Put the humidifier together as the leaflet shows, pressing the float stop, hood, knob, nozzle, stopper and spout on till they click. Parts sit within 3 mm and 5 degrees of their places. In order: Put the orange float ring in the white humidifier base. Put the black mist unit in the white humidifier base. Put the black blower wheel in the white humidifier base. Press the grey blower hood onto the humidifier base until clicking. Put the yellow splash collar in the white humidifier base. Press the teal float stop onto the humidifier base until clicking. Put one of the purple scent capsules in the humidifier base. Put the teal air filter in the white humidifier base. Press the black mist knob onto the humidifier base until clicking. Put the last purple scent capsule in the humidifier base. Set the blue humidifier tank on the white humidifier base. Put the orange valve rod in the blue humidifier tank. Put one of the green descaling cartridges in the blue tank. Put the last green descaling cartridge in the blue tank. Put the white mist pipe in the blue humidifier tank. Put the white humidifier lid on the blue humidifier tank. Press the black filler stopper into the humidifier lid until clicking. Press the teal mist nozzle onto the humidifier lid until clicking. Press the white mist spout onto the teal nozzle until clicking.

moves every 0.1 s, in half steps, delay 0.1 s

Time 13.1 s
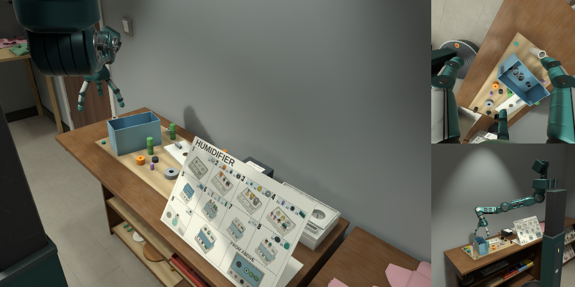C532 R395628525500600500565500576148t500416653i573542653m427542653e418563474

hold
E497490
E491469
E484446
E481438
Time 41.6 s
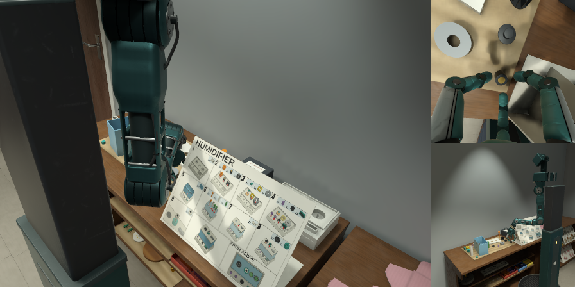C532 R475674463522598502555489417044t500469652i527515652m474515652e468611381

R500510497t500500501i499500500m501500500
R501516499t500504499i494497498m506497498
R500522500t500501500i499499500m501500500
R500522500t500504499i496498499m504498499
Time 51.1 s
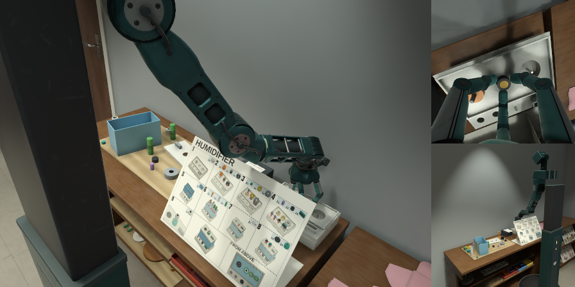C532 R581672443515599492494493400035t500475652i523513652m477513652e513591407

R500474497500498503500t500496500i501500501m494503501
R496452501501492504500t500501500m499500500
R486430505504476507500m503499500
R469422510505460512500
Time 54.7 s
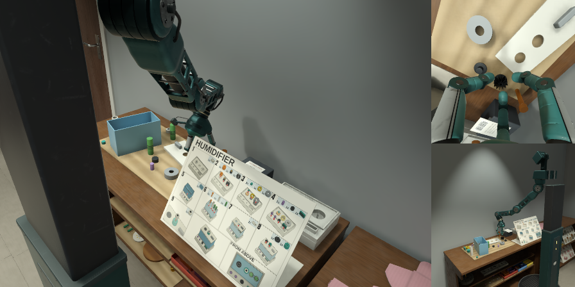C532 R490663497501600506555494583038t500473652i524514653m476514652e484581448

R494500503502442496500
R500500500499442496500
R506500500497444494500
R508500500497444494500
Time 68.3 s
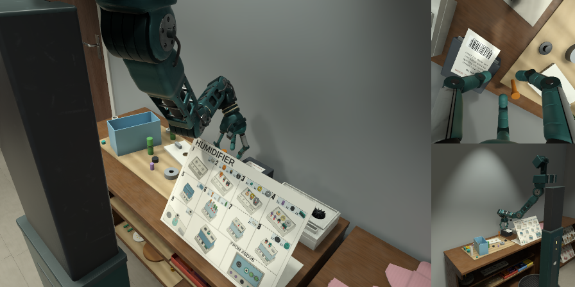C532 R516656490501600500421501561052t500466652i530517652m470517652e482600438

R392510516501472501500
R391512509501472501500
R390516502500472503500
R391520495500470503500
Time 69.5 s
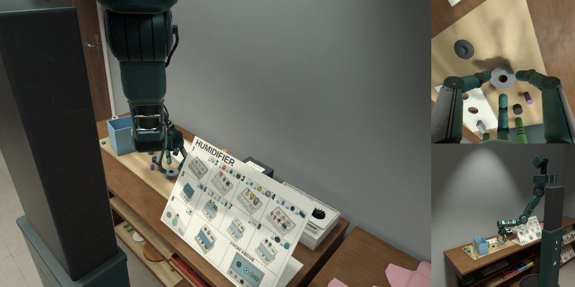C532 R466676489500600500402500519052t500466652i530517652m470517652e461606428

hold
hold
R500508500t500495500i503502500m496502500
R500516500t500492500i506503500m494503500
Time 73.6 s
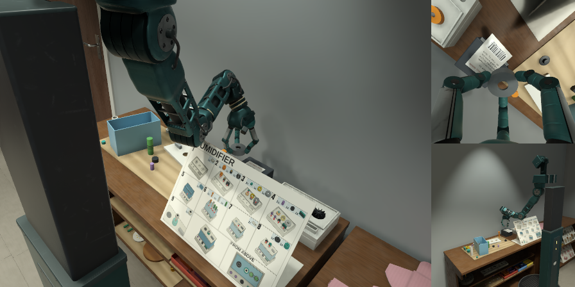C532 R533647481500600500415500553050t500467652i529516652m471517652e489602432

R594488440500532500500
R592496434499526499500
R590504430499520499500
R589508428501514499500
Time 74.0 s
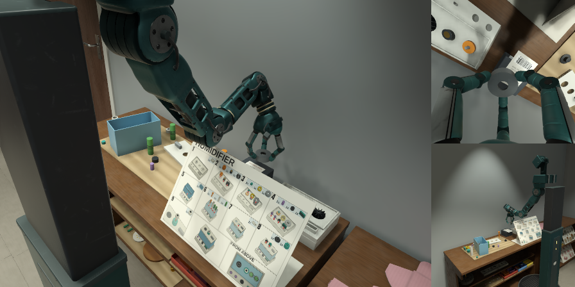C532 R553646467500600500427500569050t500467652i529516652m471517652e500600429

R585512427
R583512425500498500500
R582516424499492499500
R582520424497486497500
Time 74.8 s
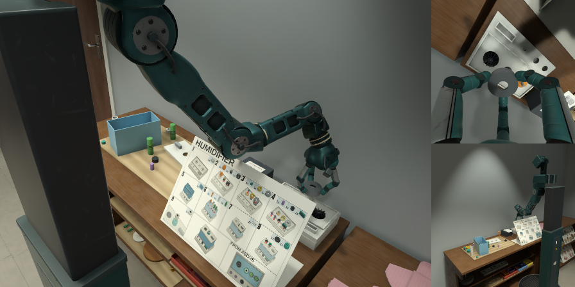C532 R588656435499600500416499555050t500467652i529516652m471517652e515598414

R529562473500482497500
R512552489
R503532500500498497500
R500514503
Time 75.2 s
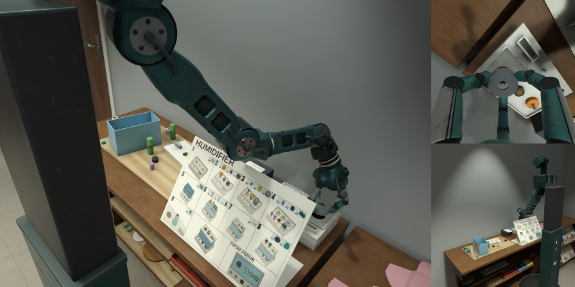C532 R592667431500600500412500548050t500467652i529516652m471517652e518596412

hold
hold
hold
R500502500
R500506503
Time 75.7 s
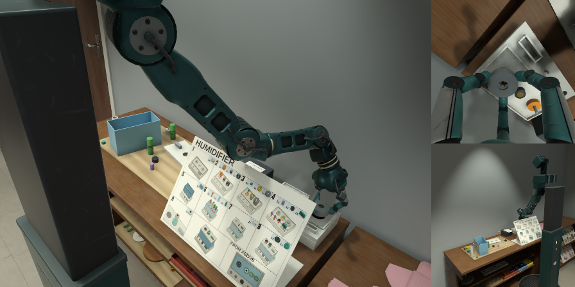C532 R592668432500600500412500548050t500467652i529516652m471517652e518597412

R500510503
R500510503
R500510500
R500510500
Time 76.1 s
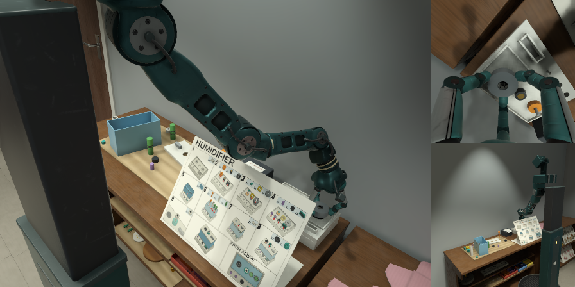C532 R592670432500600500412500548050t500467652i529516652m471517652e518596413

R500510500
R500510500
R500508500
hold
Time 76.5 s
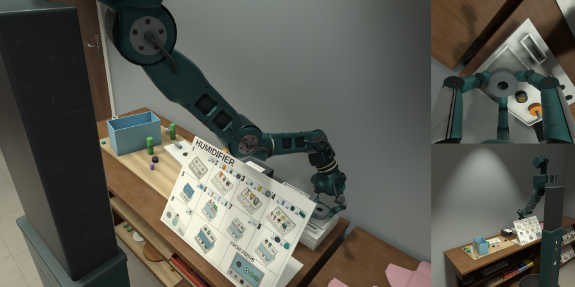C532 R592672432500600500412500548050t500467652i529516652m471517652e519595413

hold
R500508500t500516495i478488491m521487491
R500510500t500520493i475486488m525485488
R500516500i474486488m526485488
R500522500i474486488
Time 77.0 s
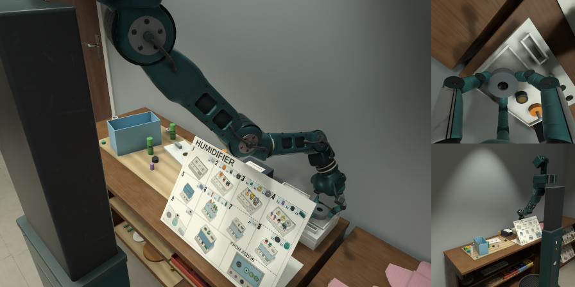C532 R592672432501600500412500548049t500467652i528516652m472516651e520595414

R500526500i474486488
R500532500
R500532500
R499534501
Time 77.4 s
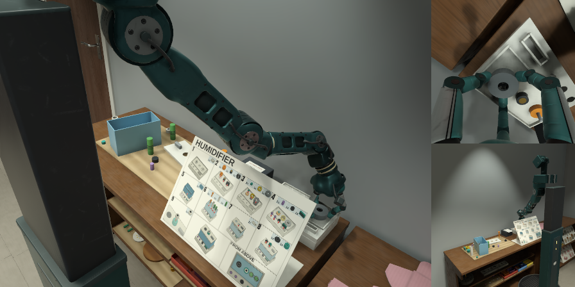C532 R592672432501600500412501547049t500468651i529517651m472516651e521593414

hold
R500530500
R500520500
R500510500
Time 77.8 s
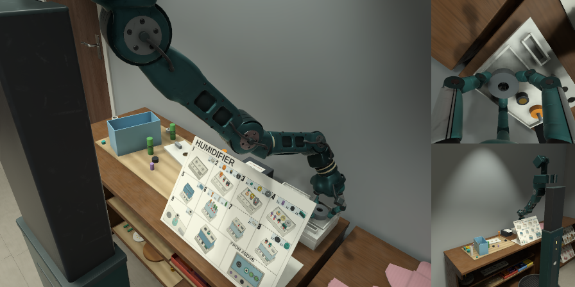C532 R592672432501600500412501547049t500468651i529517651m472516651e521594414

R500504500
R500500500
hold
hold
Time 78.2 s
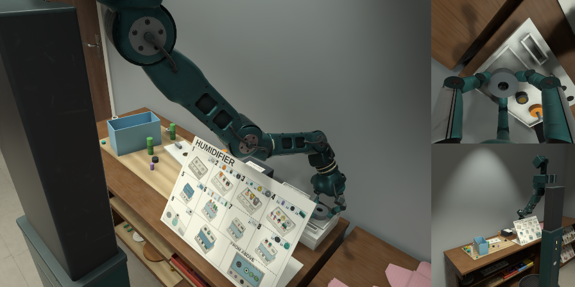C532 R592672432500600500412500548049t500467652i529517651m472516651e519595413

R500500500t500515495i480488492m520489492
R500500500499500501500t500505498i493496498m507496498
Rt500499500i501500500m499500500
Rt500499500
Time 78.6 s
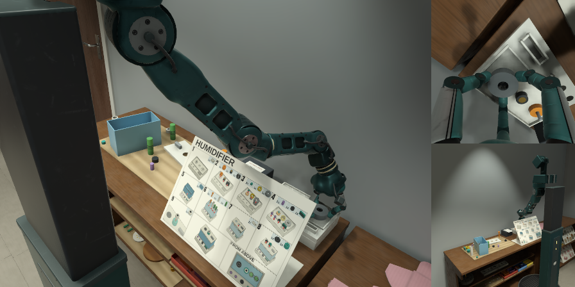C532 R592672432500600500412500548051t500466652i529517652m471517652e519595413

R500500500t500499500i501501500m499501500
Rt500498500i502501500m499501500
R500498500t500495500i504502500m496502500
R500494500t500495500i504502500m495503500
R499480496501502501500
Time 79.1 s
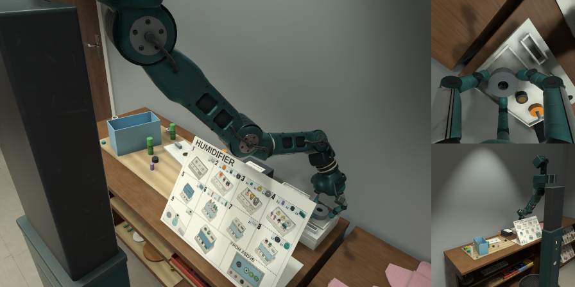C532 R592671432500600499412500548062t500460652i534520652m466520652e519595413

R500468492503508503500t500497501i502501501
R503472486510520502500
R506482483518534502500
R509490481524542502500m500500501
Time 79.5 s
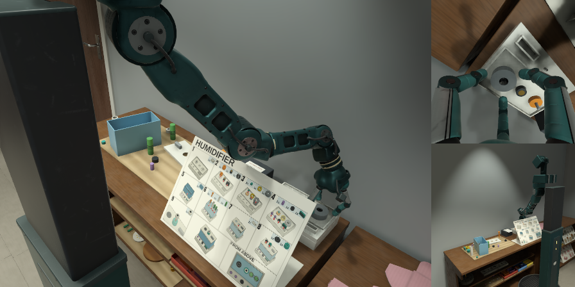C532 R592666430499600507420495560066t500458653i536521653m464521652e519596411

R515490481525546501500
R516490479527546500500
R518490481527546500500
R519490479527548500500
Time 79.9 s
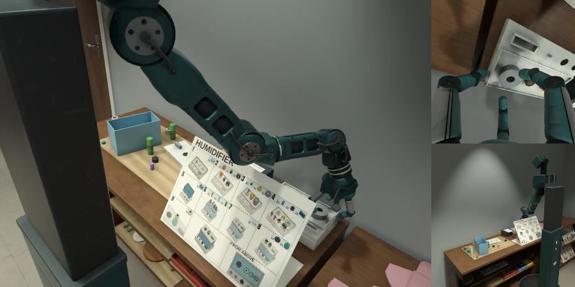C532 R596664426505596526444481581066t500458653i536521653m464521653e521596406

R523488478526548498500
R524488475526548498500
R525488474524548499500
R525488471523548498500
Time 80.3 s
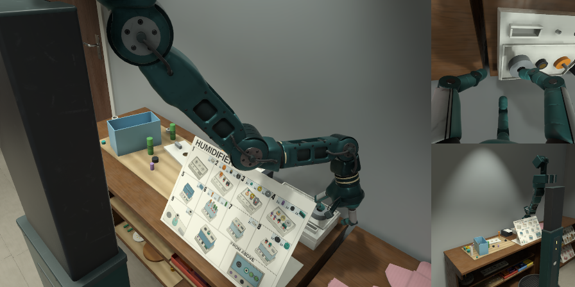C532 R601661421518590540476465590066t500458653i536521653m464521653e522596401

R527486470523548498500
R525484466523548498500
R527482461523548498500
R524484458523548498500
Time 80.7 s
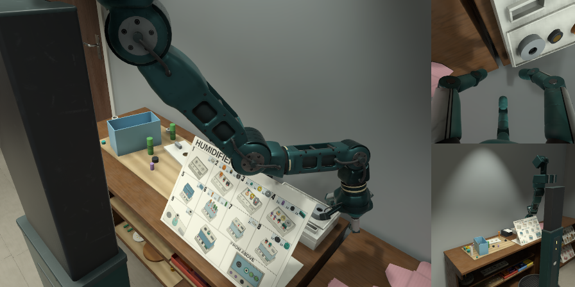C532 R608657414535582545507449586066t500458653i536521653m464521653e523596396

R526484457523548498500
R524484456521550499500
R523482451521550499500
R520482448521550499500
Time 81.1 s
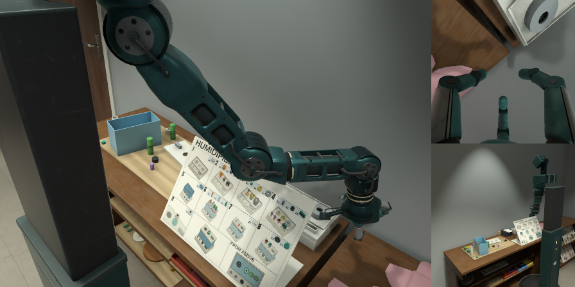C532 R613653404553574541536436568066t500458653i536521653m464521653e523596391

R519484447521550499500
R516484444520550501500
R513484444520548501500
R510486449518542502500
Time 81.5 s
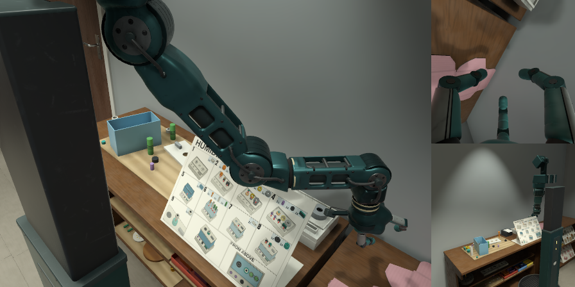C532 R617650392566569530556428540066t500458653i536521653m464521653e523596386

R507488455515536502500
R505490468511528500500
R502494479508518500500
hold
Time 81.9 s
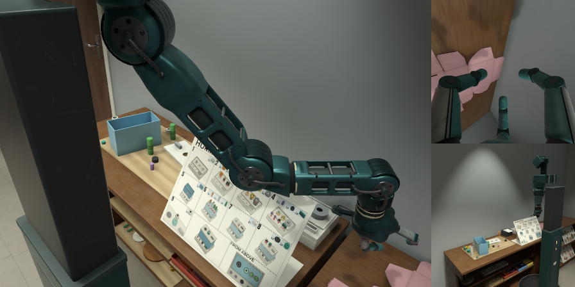C532 R619648384571567522564426521066t500458653i536521653m464521653e523596383

R500500497500502500500
hold
hold
R500498492503508500500
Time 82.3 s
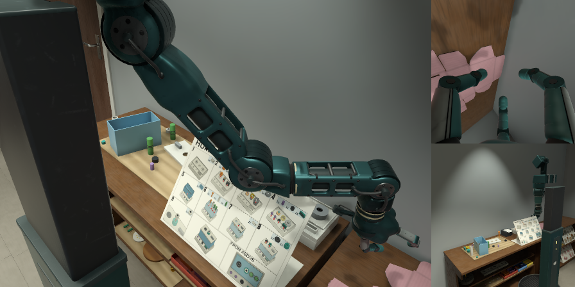C532 R619648384571567521564426520066t500458653i536521653m464521653e523596383

R501494480507516502500
R501492469510524502500
R500490462513530502500
R498488450517538503500
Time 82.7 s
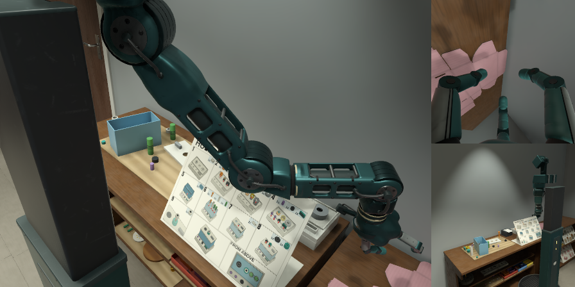C532 R619646378573566513567426504066t500458653i536521653m464521653e523596381

R496486443520546504500
R494486440521550505500
R491486440521550505500
R488484440521548505500
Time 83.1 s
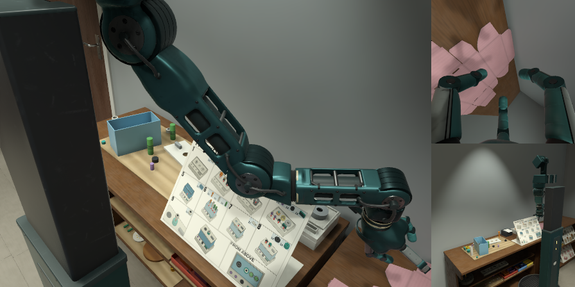C532 R618643365573568497564430469066t500458653i536521653m464521653e523595376

R482486443522548506500
R479484445522548506500
R478484447522548506500
R476484451524548508500
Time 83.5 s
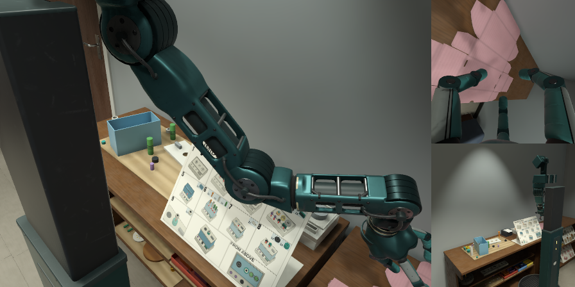C532 R613640352566573484550441437066t500458653i536521653m464521653e522595371

R473482454524548508500
R470480456524548508500
R467478459525546509500
R467474465528546509500
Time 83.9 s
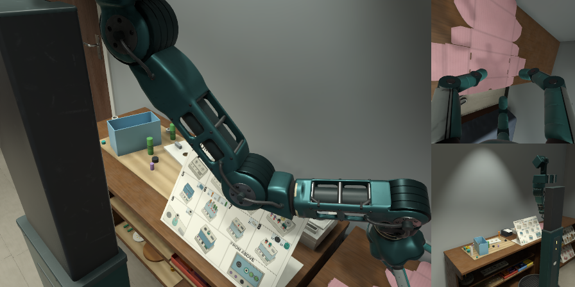C532 R607636343554581477526457413066t500458653i536521653m464521653e520595367

R466470469528546509500
R463466475528544512500
R462462480528544512500
R464454487529542511500
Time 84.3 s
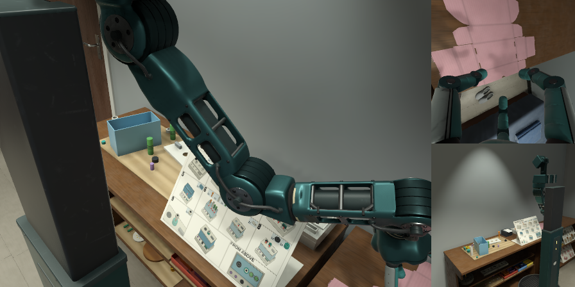C532 R598629337539589479497478402066t500458653i536521653m464521653e520593362

R463450493528538509500
R469450499522530509500
R474458502518524508500
R487476504510514505500
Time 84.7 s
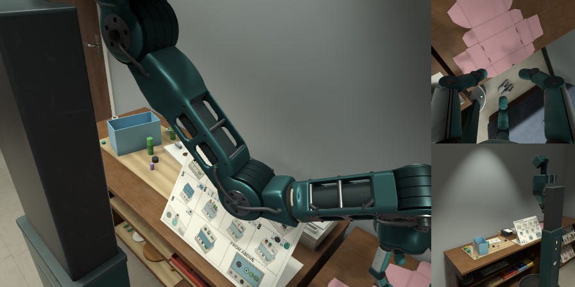C532 R591618337529595487474495404066t500458653i536521653m464521653e519592358

R496492501504504502500
hold
R500500500
hold
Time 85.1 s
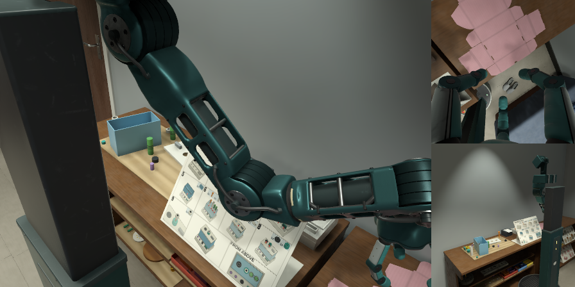C532 R591618337528595488473496404066t500458653i536521653m464521653e519592358

B500500503
B500500510
B500500518
B500500525
R500500503 B500500531
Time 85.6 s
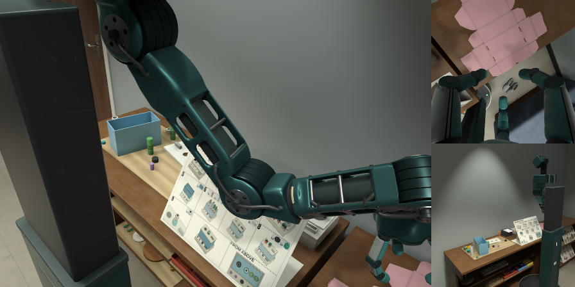C532 R592618342529595489477496403066t500458653i536521653m464521653e520592361

R500500503 B500500538
B500500544
B500500550
B500500556
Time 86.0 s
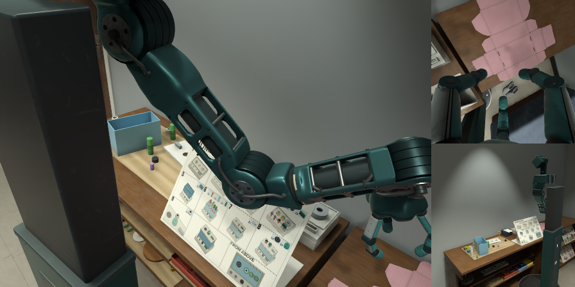C532 R595618358530595493489496401066t500458653i536521653m464521653e521592369

R499500503 B500500561
B500500566
B500500570
B500500573
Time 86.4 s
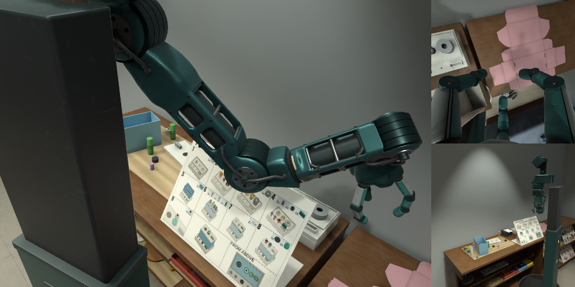C532 R595618385531595498507496400066t500458653i536521653m464521653e521592382

B500500577
B500500580
B500500583
B500500584
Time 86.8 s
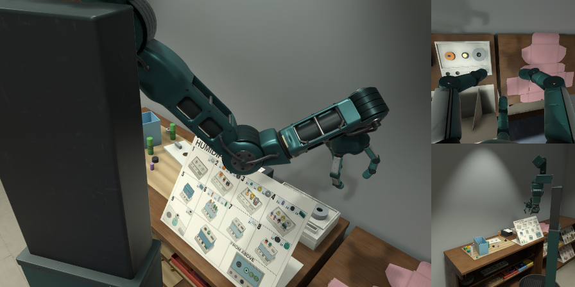C532 R589618417530595506530496405066t500458653i536521653m464521653e517592398

B500500585
B500500586
B500500586
B500500585
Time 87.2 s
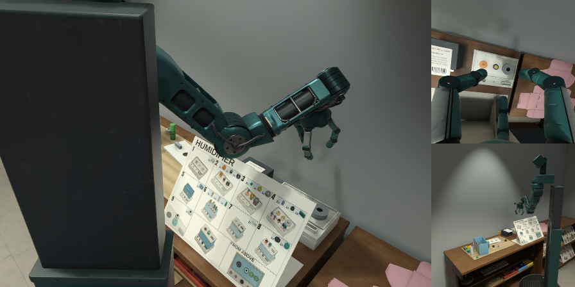C532 R572618454528595514556496417066t500458653i536521653m464521653e509592413

B500500584
B500500582
B500500579
B500500576
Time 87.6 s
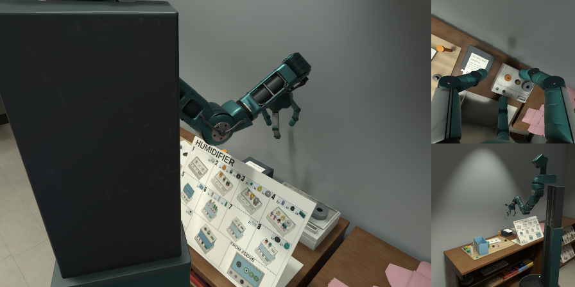C532 R552618477524595519572496431066t500458653i536521653m464521653e498592425

B500500572
B500500568
B500500563
B500500558
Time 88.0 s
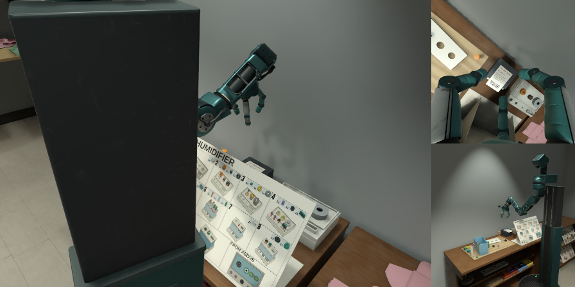C532 R528618495519595524585496448066t500458653i536521653m464521653e487592433

B500500553
B500500547
B500500541
R501500498 B500500534
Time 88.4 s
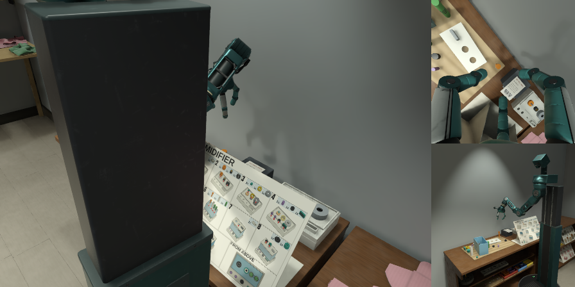C532 R509618505515595527592496462066t500458653i536521653m464521653e478592437

B500500527
R503500500 B500500521
B500500514
B500500507
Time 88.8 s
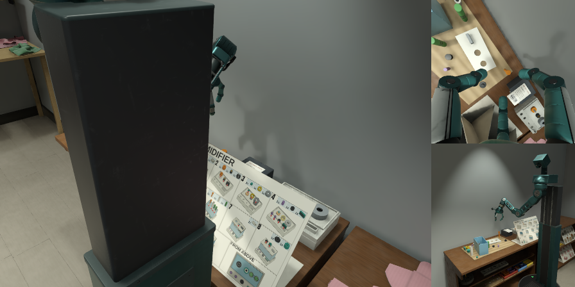C532 R499618509513595528595496469066t500458653i536521653m464521653e474592438

B503500501
B509500499
R500500500 B518500499
B527500500
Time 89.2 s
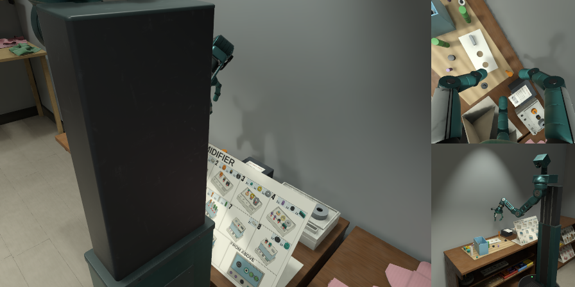C532 R497618510513595528595496469066t500458653i536521653m464521653e472592441

B536500500
B543500500
B550500500
B556500500
